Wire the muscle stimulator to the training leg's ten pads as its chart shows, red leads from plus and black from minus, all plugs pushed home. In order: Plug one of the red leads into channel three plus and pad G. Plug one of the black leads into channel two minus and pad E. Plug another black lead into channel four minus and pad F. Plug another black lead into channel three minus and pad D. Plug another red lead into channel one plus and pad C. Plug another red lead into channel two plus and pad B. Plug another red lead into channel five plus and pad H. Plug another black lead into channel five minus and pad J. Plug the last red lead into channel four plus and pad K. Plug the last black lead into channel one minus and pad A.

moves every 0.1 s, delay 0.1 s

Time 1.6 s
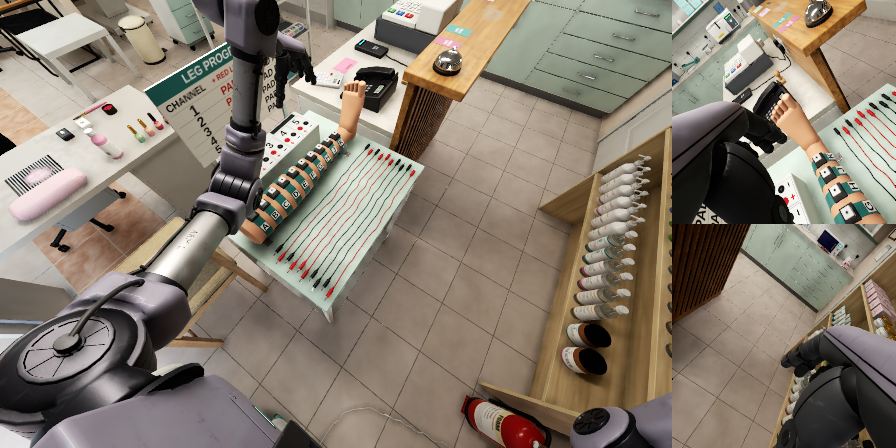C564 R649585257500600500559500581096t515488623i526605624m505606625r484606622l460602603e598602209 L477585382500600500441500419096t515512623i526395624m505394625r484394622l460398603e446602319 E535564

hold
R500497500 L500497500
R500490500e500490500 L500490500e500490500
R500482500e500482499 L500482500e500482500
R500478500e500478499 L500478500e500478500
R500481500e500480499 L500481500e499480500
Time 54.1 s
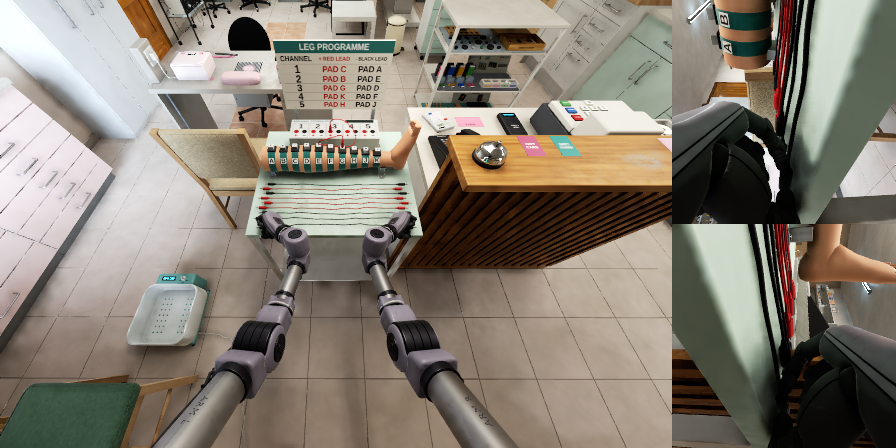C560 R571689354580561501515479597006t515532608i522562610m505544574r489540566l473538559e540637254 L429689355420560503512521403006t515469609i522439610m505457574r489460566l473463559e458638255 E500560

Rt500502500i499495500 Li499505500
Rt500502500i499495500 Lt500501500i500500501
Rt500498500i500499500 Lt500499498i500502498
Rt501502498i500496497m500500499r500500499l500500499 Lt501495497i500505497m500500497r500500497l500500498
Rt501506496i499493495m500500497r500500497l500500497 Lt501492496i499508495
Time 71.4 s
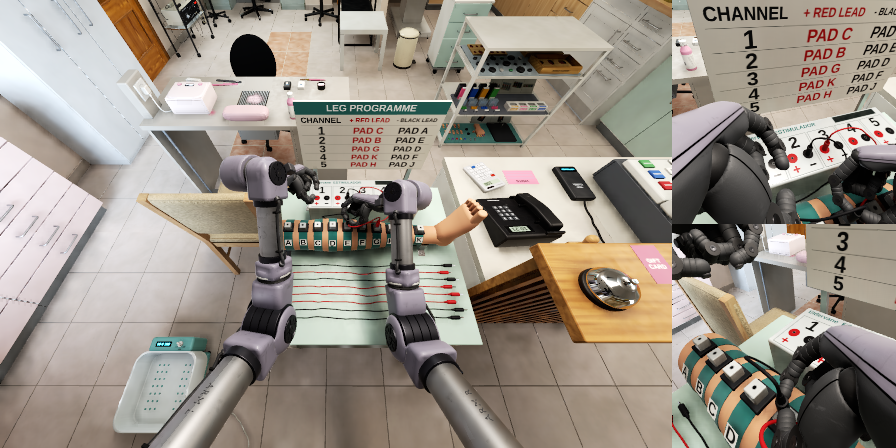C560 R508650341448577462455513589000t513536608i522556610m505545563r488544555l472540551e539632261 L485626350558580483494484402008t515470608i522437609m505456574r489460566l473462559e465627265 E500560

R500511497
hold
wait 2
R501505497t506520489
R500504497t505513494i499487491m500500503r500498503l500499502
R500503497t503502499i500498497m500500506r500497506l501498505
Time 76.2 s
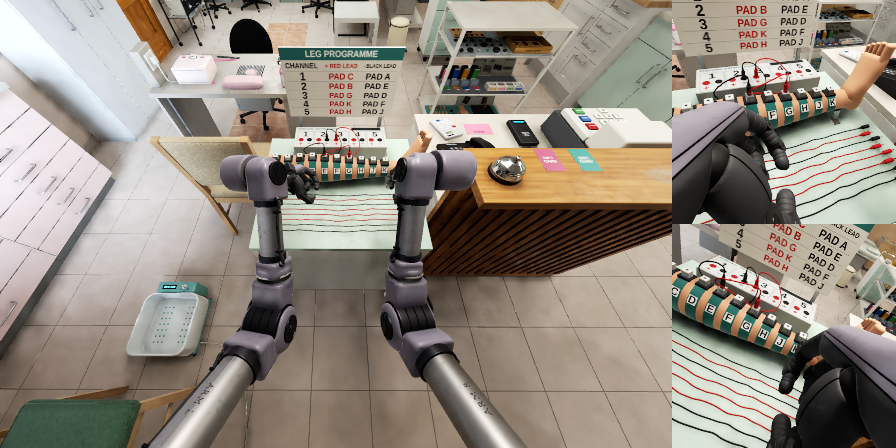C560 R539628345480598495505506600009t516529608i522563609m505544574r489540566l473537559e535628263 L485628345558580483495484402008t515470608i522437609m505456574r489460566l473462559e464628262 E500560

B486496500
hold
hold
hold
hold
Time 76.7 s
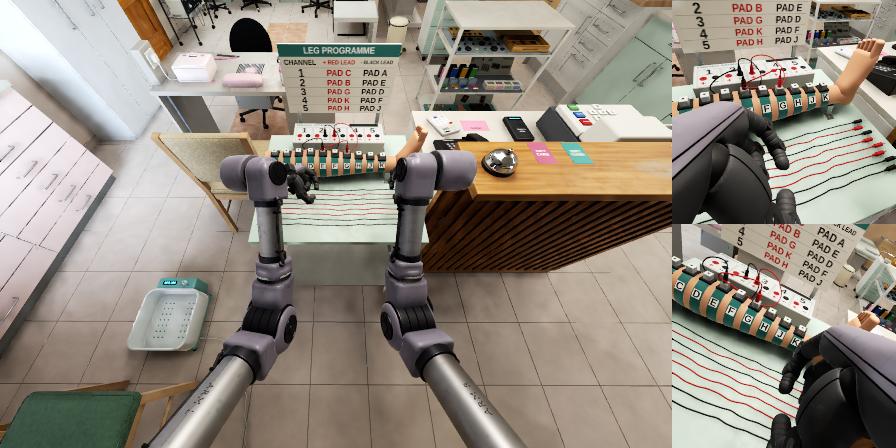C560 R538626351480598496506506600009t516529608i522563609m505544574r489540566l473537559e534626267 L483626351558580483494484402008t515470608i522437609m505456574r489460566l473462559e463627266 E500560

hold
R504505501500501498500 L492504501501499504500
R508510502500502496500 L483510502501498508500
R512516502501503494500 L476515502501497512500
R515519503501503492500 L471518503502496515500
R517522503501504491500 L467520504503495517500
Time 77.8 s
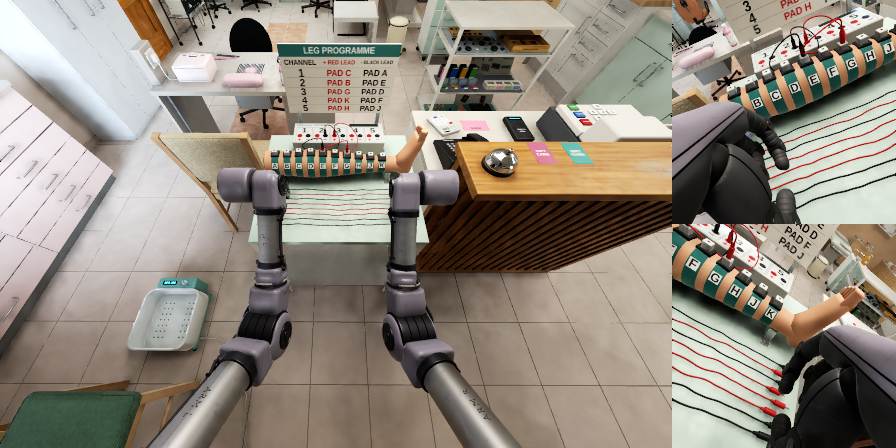C560 R552641354501600499516501599009t516529608i522563609m505544574r489540566l473537559e536632262 L457642354521598494511491401008t515470608i522437609m505456574r489460566l473462559e460631263 E500560

R517525504501504490500 L466524505503495519500
R517526504501504489500 L467526505503495519500
R516527504502504488500 L468528504503496520500
R516529504502504487500 L470529505503496520500
R514532504501503486500 L474533505502497520500
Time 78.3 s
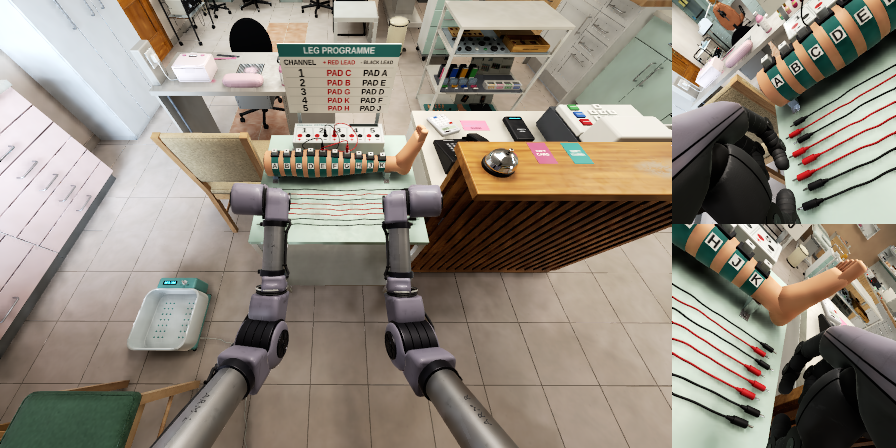C560 R562655356520598499523496597009t516529608i522563609m505544574r489540566l473537559e537635258 L439655357487599499521501402008t515470608i522437609m505456574r489460566l473462559e458635259 E500560

R512533505501501485500 L480534506502498519500
R508532505501501485500 L487534505502499518500
R505528504501500487500 L494529504501500514500
R503522504500500490500 L498522504501500510500
R502515502500500493500 L498515503501500507500
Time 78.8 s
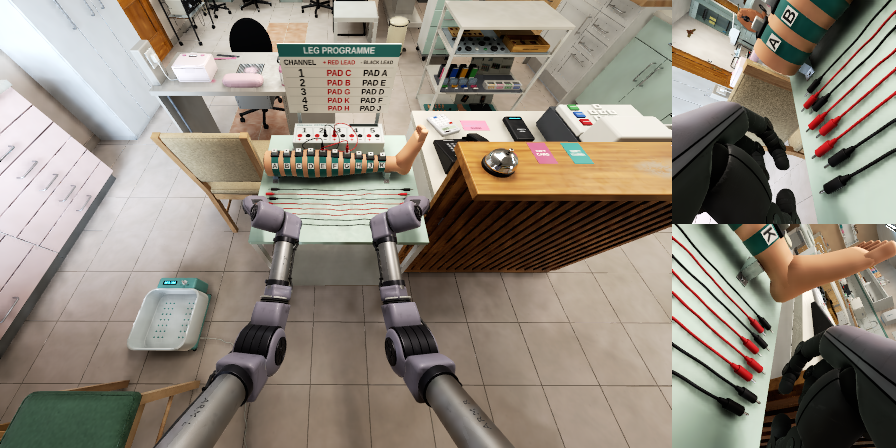C560 R568671358544590499524489596009t516529608i522563609m505544574r489540566l473537559e537637255 L428671360456590500522511403008t515470608i522437609m505456574r489460566l473462559e457637256 E500560

R501507501 L499509501
R500503500
L500500500500500500500
hold
hold
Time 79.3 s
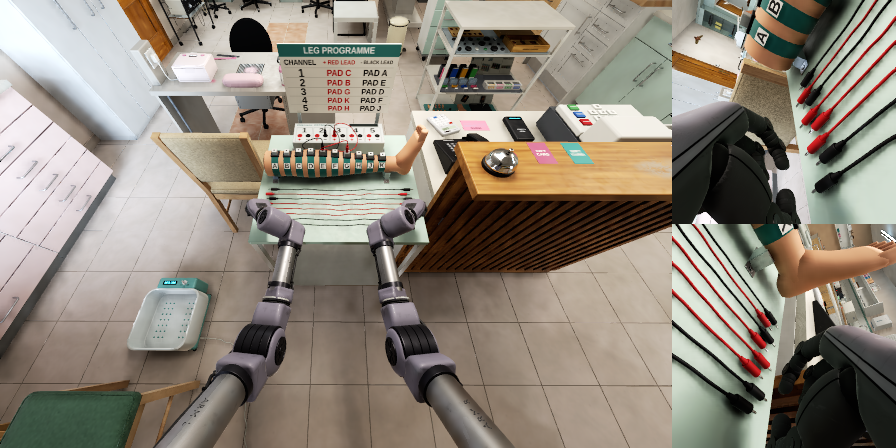C560 R569675359550587499523487596009t516529608i522563609m505544574r489540566l473537559e538637255 L427675360450587500521513403008t515470608i522437609m505456574r489460566l473462559e456637256 E500560

hold
hold
R500500501 L500500501
hold
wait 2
R500502500500499496500 L500502500500500504500
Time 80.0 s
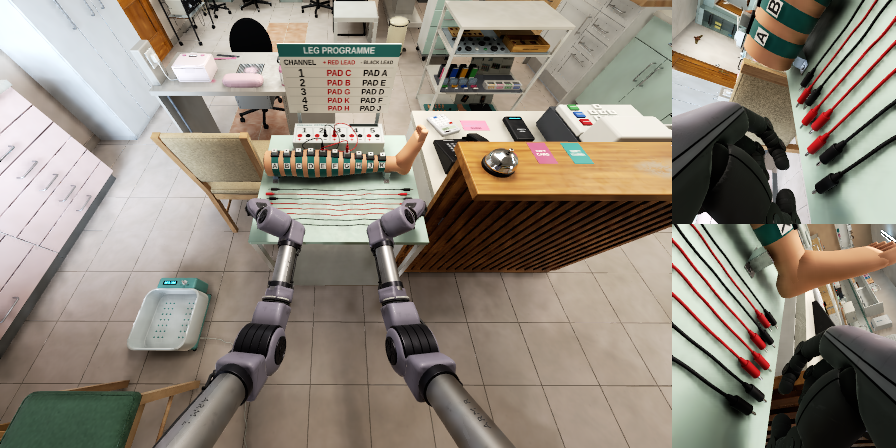C560 R569675359550587499523487596009t516529608i522563609m505544574r489540566l473537559e538637256 L427675361450587500521513403008t515470608i522437609m505456574r489460566l473462559e456637256 E500560

R500504501500499493500 L500505500500500507500
R499508501500499490500 L501508500500500510500
R499508502501499488500 L501509501500500512500
R499510501501499486500 L502510502500500514500
R499511501500499485500 L502511501500500515500
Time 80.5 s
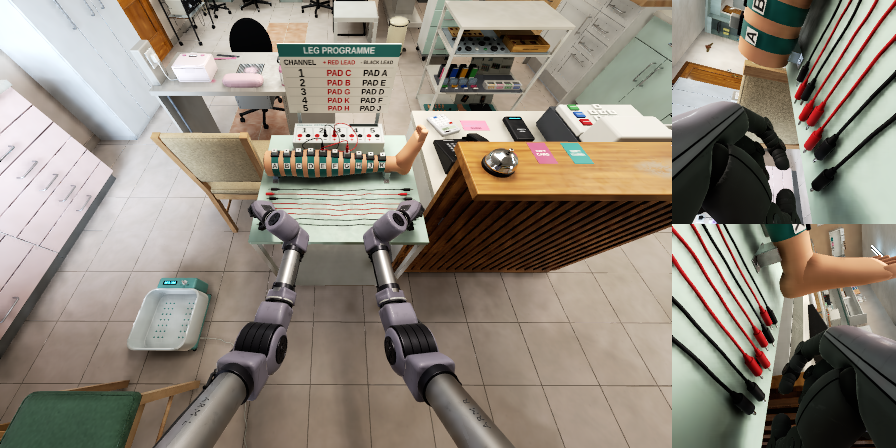C560 R569677360561579500520484597009t516529608i522563609m505544574r489540566l473537559e537637256 L427677361439579500520516403008t515470608i522437609m505456574r489460566l473462559e457636257 E500560

R498510502500499486500 L501510501501501514500
R498509502501499487500 L501509501501501513500
R499508501501499490500 L500507501500500510500
R501506501500499493500 L500506500500500506500
R501508500 L499508500500500503500
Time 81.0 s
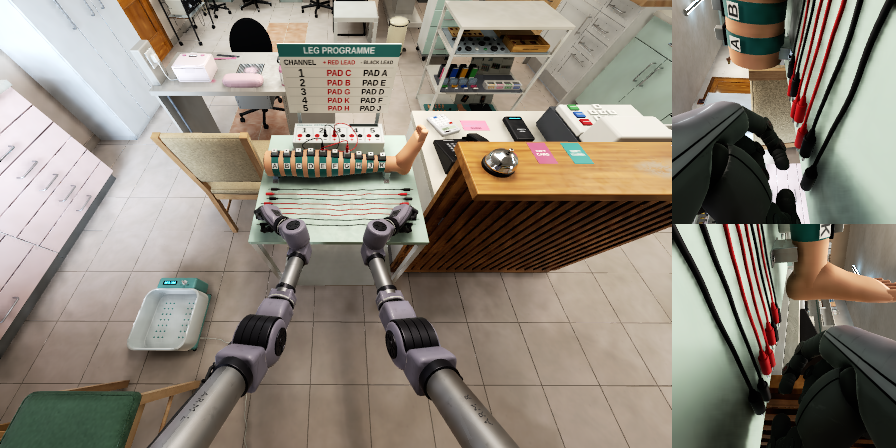C560 R569682360578562502514479597009t516529608i522563609m505544574r489540566l473537559e538635259 L427682361422562501515520403008t515470608i522437609m505456574r489460566l473462559e457634260 E500560

R501512498 L500511498
R500510497 L500509497
R500506495 L500507495
R500505493 L499504494
R500504492 L500503493
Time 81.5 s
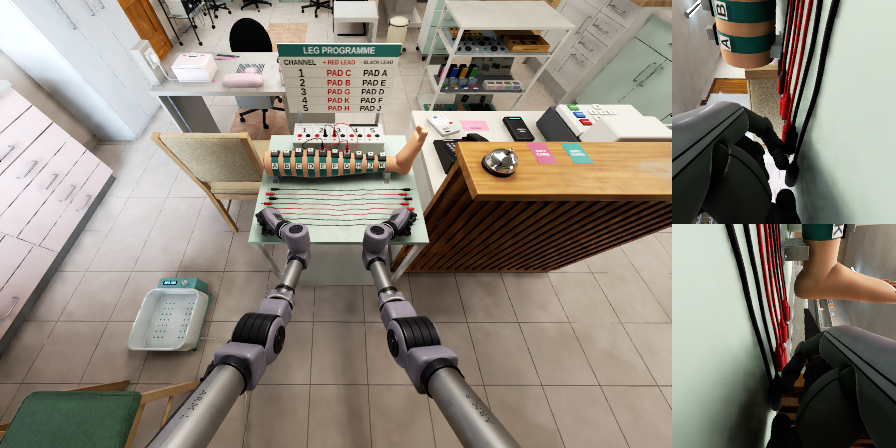C560 R569686359580560502513479597009t516529608i522563609m505544574r489540566l473537559e539634259 L427686360420560501514521403008t515470608i522437609m505456574r489460566l473462559e456633261 E500560

R500504492 L500504493
R500503492 L500505493
R501504493 L500506494i500501501
R501503496 L500507495
R501502498
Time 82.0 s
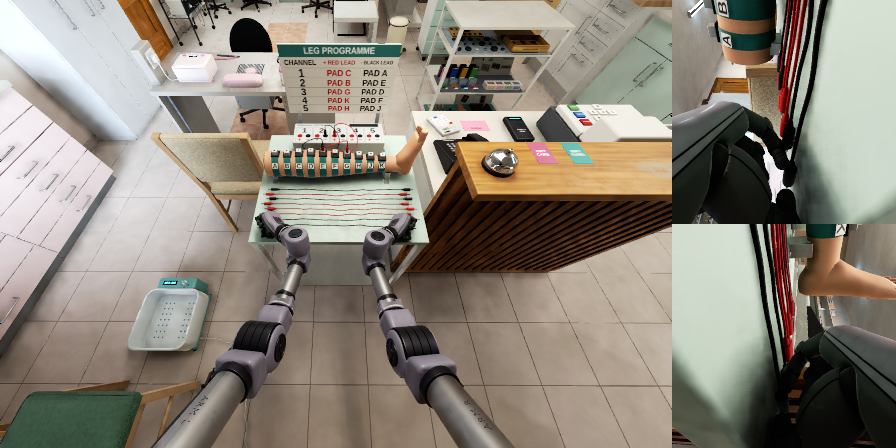C560 R569688355580560502513479597009t515530608i522563609m505544574r489540566l473537559e538638255 L427686358420560502514522404008t515470608i522437609m505456574r489460566l473462559e456636257 E500560

Rt500500501
hold
Li500498501
Rt501499501
Lt501501501
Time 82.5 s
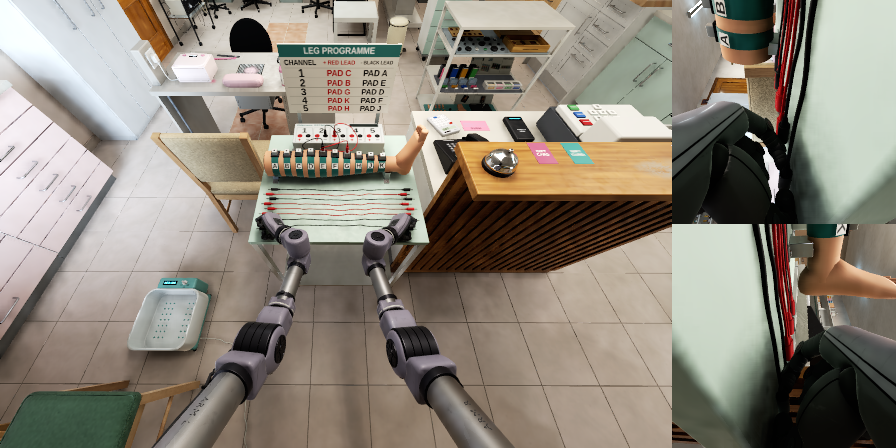C560 R569688355580560502513479597008t515531608i522563609m505544574r489540566l473537559e538638254 L427687357420560502514522403007t515469608i522438610m505456574r489460566l473462559e456636257 E500560

Rt501498501
Li500498501
Rt501499501i500499500 Lt501500501i500500501
R500502499t501504500i500496500 Lt501496500i500504500
Ri500495500 Lt501495500i500505500
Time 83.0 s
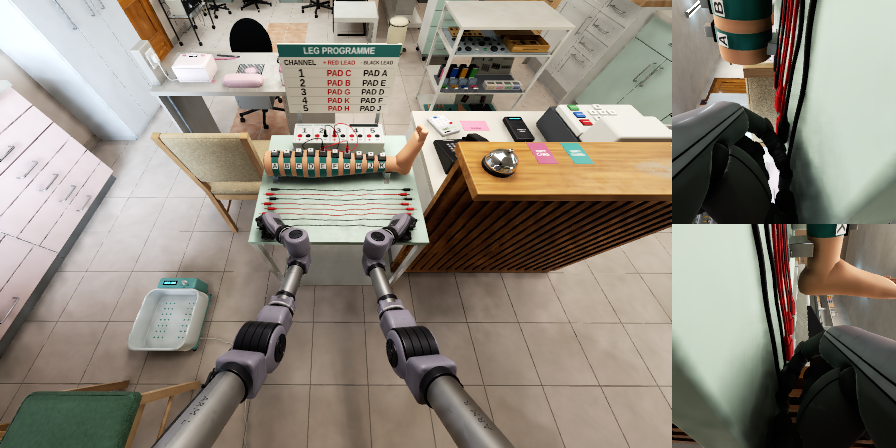C560 R569688355580560502513479597008t515531608i522563609m505544574r489540566l473537559e538638254 L427687357420560501514521403007t515469608i522438610m505456574r489460566l473462559e456636257 E500560

Ri500495500 Li500505500
Rt500503500i499495500 Lt500497500i499505500
Ri500495500 Lt500502500i500501500
Rt500498500i500499500 Lt501499499i500503498m500500499r500500499
Rt501502498i500497498m500500499r500500499l500500499 Lt501495497i500506496m500500497r500500497l500500498
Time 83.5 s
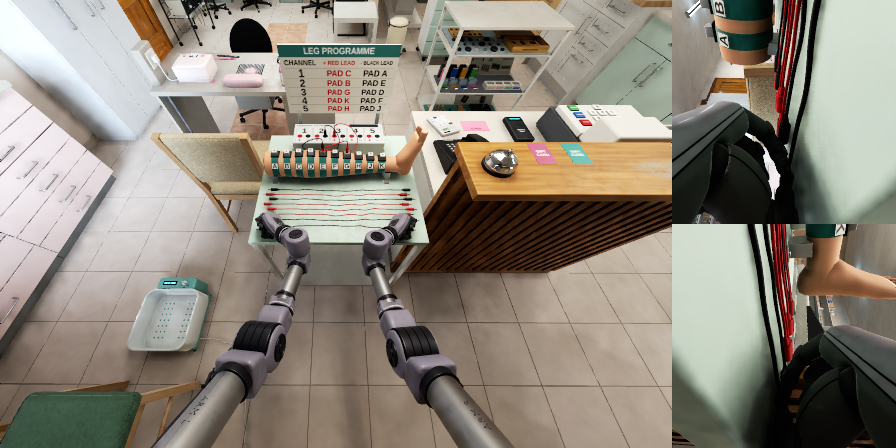C560 R569688355580560502513479597001t515534609i522557610m505544574r489540566l473537559e538638254 L427687357420560501514521403002t515466608i522442610m505456574r489460566l473462559e456636257 E500560

Rt502506496i500494496m500500497r500500497l500500498 Lt501492496i499508495
Rt501509496i499492495l500500497 L500503498m500500497r500500497l500500497
Rt501507497m500500497r500500497 Lt501493497i499508496m500500497r500500497
Rt501508497i499492496m500500497r500500497l500500498 Lm500500497l500500498
Rm500500497l500500498 Lm500500497r500500497l500500498
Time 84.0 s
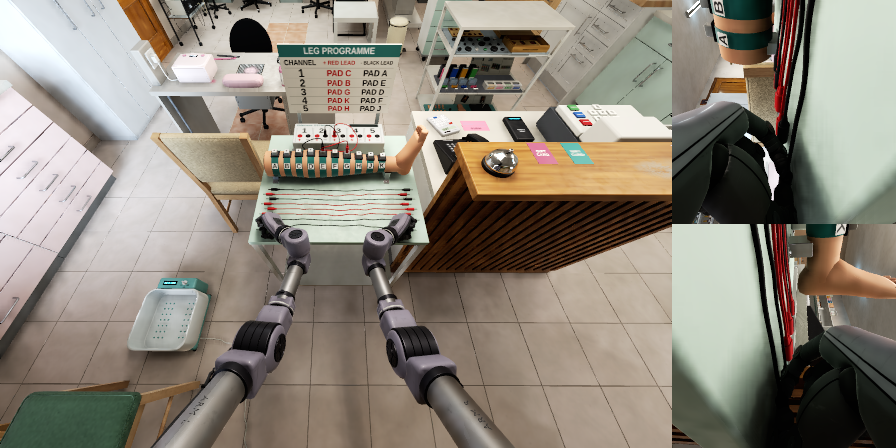C560 R569688355580560502513479597000t515535607i522557609m505544571r489540563l473537557e538638254 L427687357420560501514521403000t515465607i522443608m505456570r489460562l473462556e456636257 E500560

Rm500500497r500500497l500500498 Lm500500497l500500498
Rm500500497r500501497l500500498 Lm500500497r500499497l500499498
R500498500500500501500 L501498499499500499500
R499492501499499503500m500500497r500501498l500501498 L501493501499501497500m500500497r500499498l500499498
R498483505499499507500t501505498i499494497m500500497r500501498 L502484504499501493500t501493498i499507497m500499498r500499498l500499498
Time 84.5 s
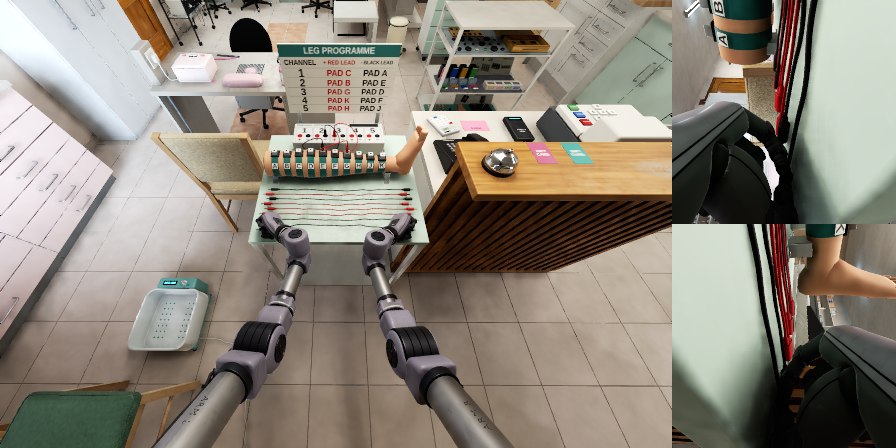C560 R569687355579561502513480597000t515535607i522557609m505544566r488541558l473537554e538638254 L427687357421561501515520403000t515465607i522443609m505456565r488459558l473461553e456636257 E500560

R497476508499499511500t501504499i499495498 L503476507499501490500t501496499i500505498m500499498
R495468510498499514500t501505498m500501498r500501499l500501499 L506468510498502486500t501497499i500504498r500499499l500499499
R494464511498498517500t502506498i500494497r500501499 L507464511498503483500t501496498i499505497
R491460512498497519500t502507497i500493496l500501499 L505459512498503481500t501495498
R490460511498497519500t502508496i500492495l500501499 L504459510498503481500t501494498i499506497
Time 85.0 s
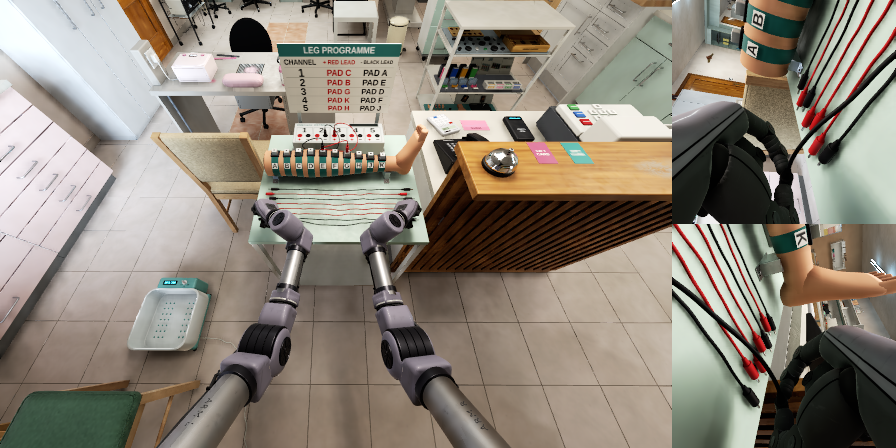C560 R566673360562578503514485598000t515535608i522556609m505545563r488543556l473539552e535637254 L430673361438578502515514402000t515465608i522443609m505455563r488457556l472460551e459636256 E500560

R485459510497497519500l500501499 L500459506497503481500t502493497i500507496
R481457508497498519500t501509496i499491495 L497458502497503481500t502492497i500508496
R475455507497498519500 L491456497497503481500
R472455505497498519500 L488455492497503481500i499509495
R470456504498498519500 L485456489497503481500
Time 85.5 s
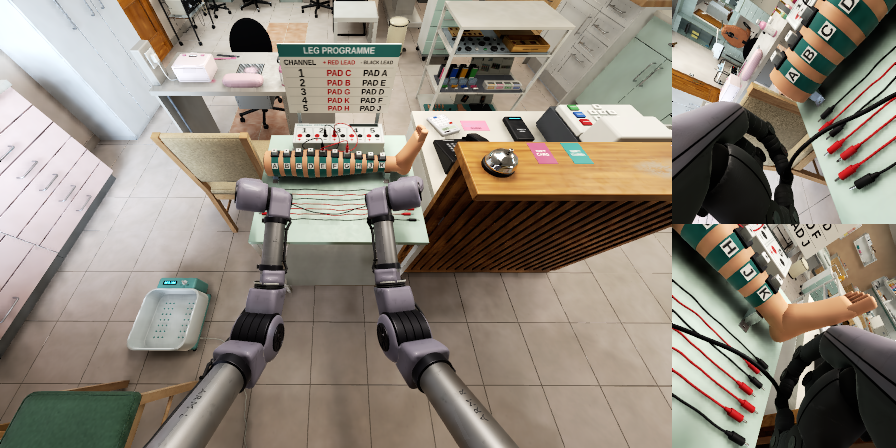C560 R557653364535594502513493599000t515535608i522556609m505545563r488543556l472540551e533630262 L430653363465594501512506401000t515465608i522444609m505455563r488457556l472460551e456632262 E500560

R468456503498498518500 L484455488498503481500
R466456503497497518500 L482456487497503482500
R467455503497497518500 L482456487497503482500
R470458503498498517500 L483458488497502482500
R471461502498498517500 L483461488497502483500
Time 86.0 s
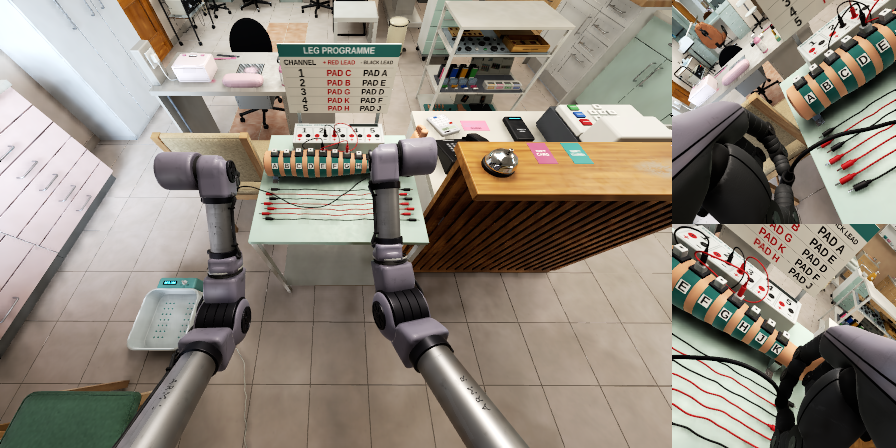C560 R539630366503600499509501600000t514535608i522556610m505545563r488543556l472540551e530619272 L423630357497600499506499400000t515465608i522444609m505455563r488457556l472460551e438628269 E500560

R475467502498498514500t503508497i499492495 L485467490497502486500
R481474502498499511500i499491495 L489475492498501489500t502491496
R489485501i499492495 L493486496498500493500
R496495500499500503500t502505498i500494497 L497494499t502492496i500507496
Rt502504499i500496498 Lt502495498i500505498l500500499
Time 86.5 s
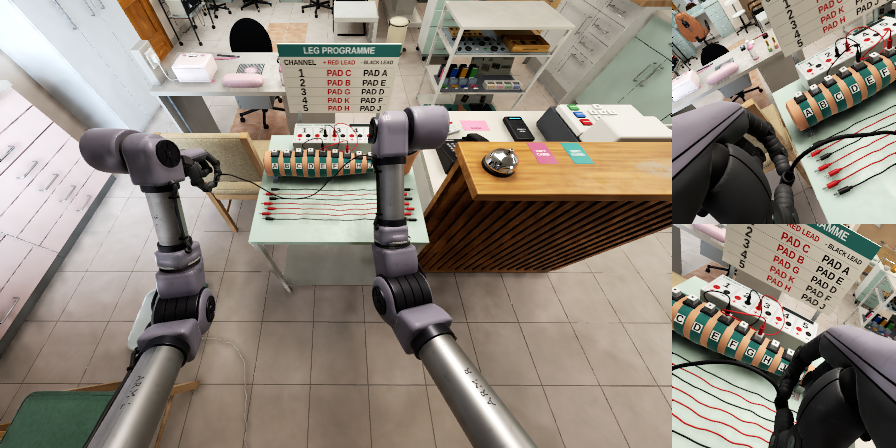C560 R526614367481598496506505600000t515535608i522556610m505545563r488543556l472540551e529610278 L418614352519598494502494400000t515465608i522444609m505455563r488457556l472460551e420621272 E500560

Rm500500501r500500501l500500501 L500501500500500499500t501496498i500504498
Lm500500501l500500501
Lr500500501
L500500500
hold
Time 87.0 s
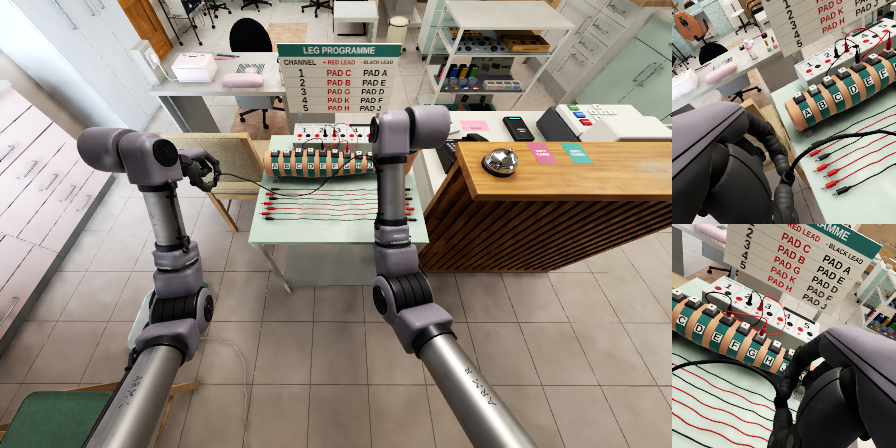C560 R526614367480598496506506600001t516535608i522556610m505545564r488543556l472540551e529610278 L418614352520598494502494400000t515465608i522444610m505455564r488457556l472460552e420620272 E500560

hold
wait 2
B501500500
B505499500
B513496500
B522492500
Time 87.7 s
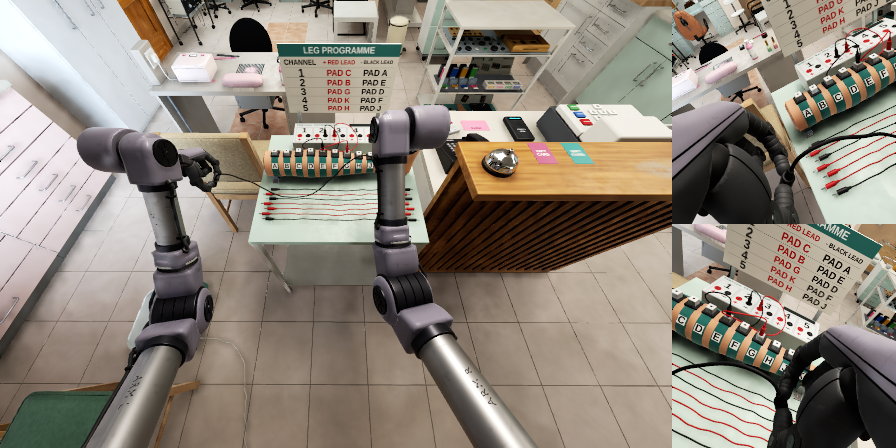C560 R526614367480598495506506600001t516535608i522556610m505545564r488543556l472540552e529610278 L417614352520598494502494400000t515465608i522444610m505455564r488457557l472460552e420620273 E500560

B532489500
B540486500
B547484500
B554482499
B559480499
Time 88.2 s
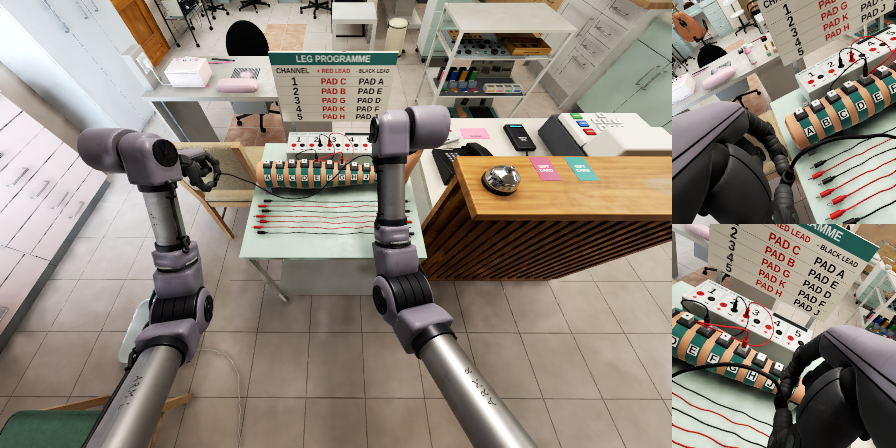C559 R528615369480598495504506600001t516535608i522556610m505545564r488543556l472540552e532611280 L419615352520598495504494400000t515465608i522444610m505455564r488457557l472460552e423621273 E500560

B562479500
B564478500
B566477500
B567477499
B565478499
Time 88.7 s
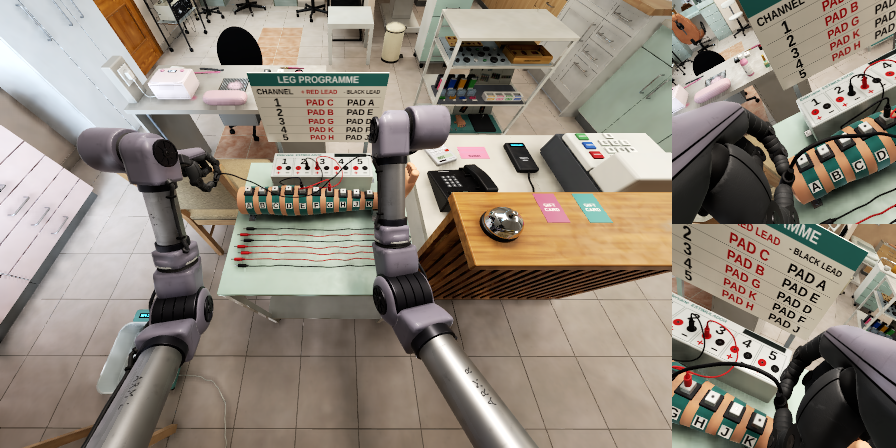C560 R527616364480598495505506600001t516535608i522556610m505545564r488543556l472540552e533611279 L419616348520598494503494400000t515465608i522444610m505455564r488457557l472460552e423621272 E500560

R500500500 B563479500
B559480500
B552482500
B546484500
B538487500
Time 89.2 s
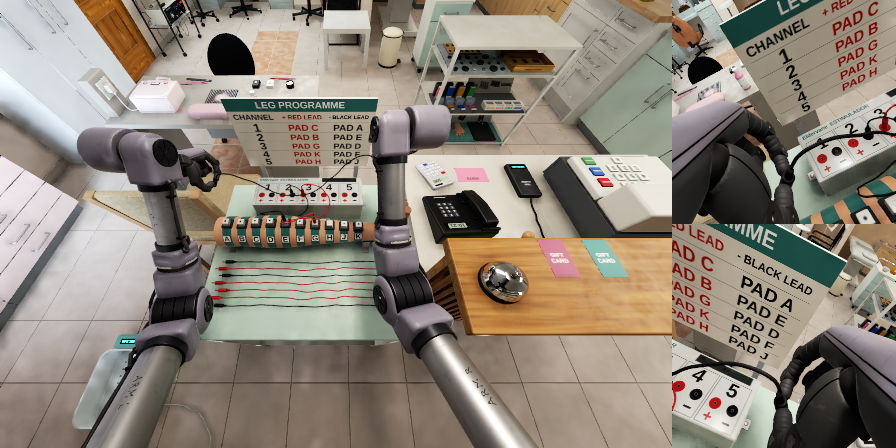C560 R528617366480598495505506600001t516535608i522556610m505545564r488543556l472540552e531613277 L419617350520598494503494400000t515465608i522444610m505455564r488457557l472460552e422623271 E500560

B530490499
B521493500
B511496500
hold
hold
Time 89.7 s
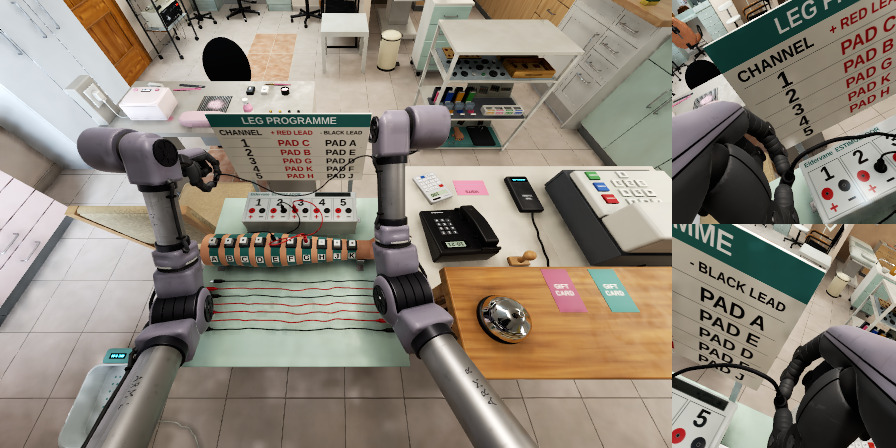C560 R527620362480598495505506600001t516535608i522556610m505545564r488543556l472540552e531615273 L419620346520598494503494400000t515465608i522444610m505455564r488457557l472460552e421626266 E500560

hold
hold
hold
hold
R494505499499497503500t500507497i499493496m500500501r500499501 L509502497499503497500t502494497i499506496m500500501l500501500
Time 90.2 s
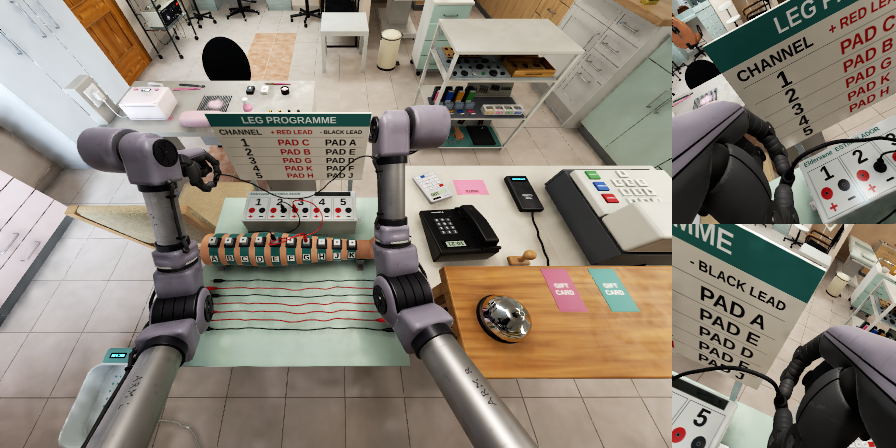C560 R527620362480598495505506600001t516535608i522556610m505545564r488543556l472540552e531615273 L419620346520598494503494400000t515465608i522444610m505455564r488457557l472460552e421626266 E500560

R486510499499494506500t500509496i499491495 L519505494498506495500t502491496i499509495
R480515498498491509500t501509496m500500499r500500499 L527509490496508492500m500500499l500500499
R476517498498489511500t502510496r500501499 L533510488495510490500t502490496r500500499
R473520497498488513500t503511495i499489493 L538511487495512489500t503489495i499510494
R470522497498487514500t503513494i499488492l500500499 L541512487495512488500t503487494i499512493
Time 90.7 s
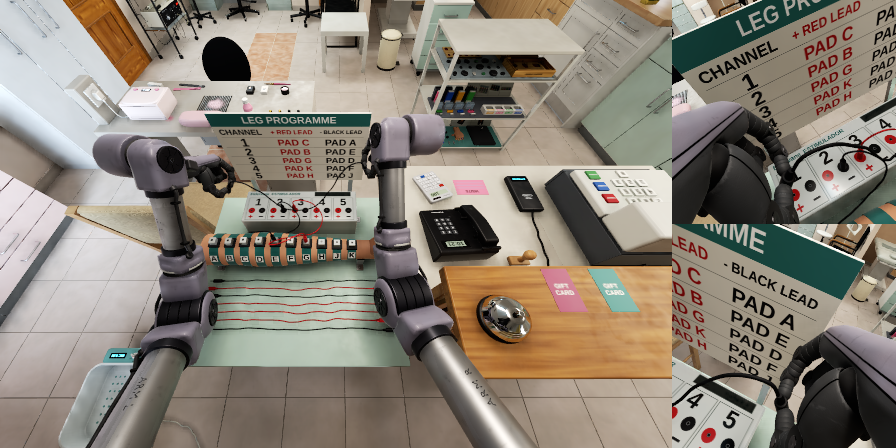C560 R519625361469595490492508599000t514535608i522556610m505545563r488543556l472540552e531617272 L430623342529595487490489401000t515465608i522444610m505455563r488457557l472460551e424628265 E500560

R469523497497487515500t503514493i499486491 L543513486494513487500t503485492i499514491
R468524497497487515500t504516491i499484489 L542512486494513487500t504483491i499516489
R468527498498487514500t504518490i499482488 L537511487495512488500t504482490i499517488
R468531497498487514500t505520489i499481486 L531509489496510490500t505480488i499519486
R471537498498490511500 L524508492497507492500
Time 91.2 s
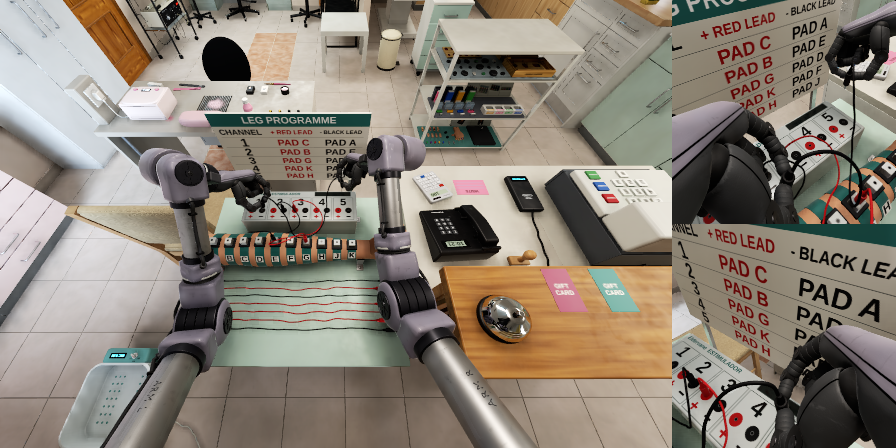C560 R501637358451584475466508594000t514536608i522556610m505545563r488543556l472540551e533620271 L452629334543585470466485407000t515464608i522444610m505455563r488457556l472460551e430633262 E500560

R477541498499494507500 L517505495498505495500t504482490i499517488
R484541498500497504500 L509503497498503497500t504484491i499516489
R493534499 Lt503488494i499512493m500499499r500499499l500499499
R498524500 L500500500t502491495i499509494
R500516500
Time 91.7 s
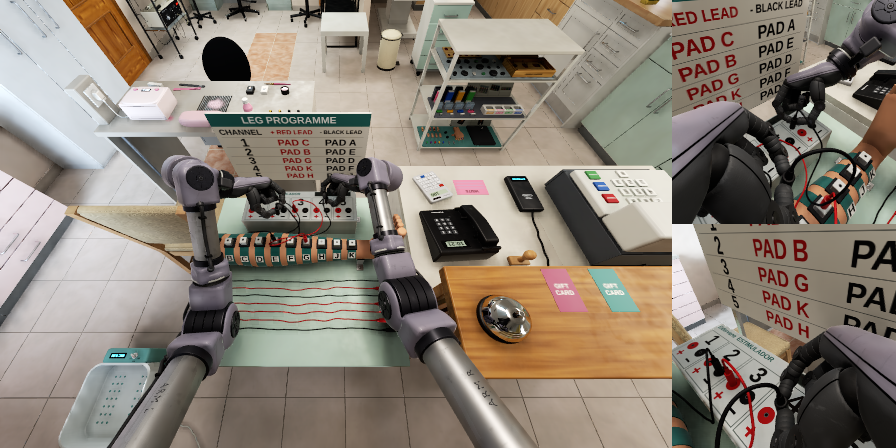C560 R491655357444577468455505589000t514536608i522556610m505545563r488543556l472540551e534620271 L460631331547580463457484411000t515465608i522444610m505455563r488457556l472460551e433635261 E500560

R500507501t505518490i499482487r500500499
Rt504514493i499486491m500501499l500501500
R500500500t503509496i499490494
hold
hold
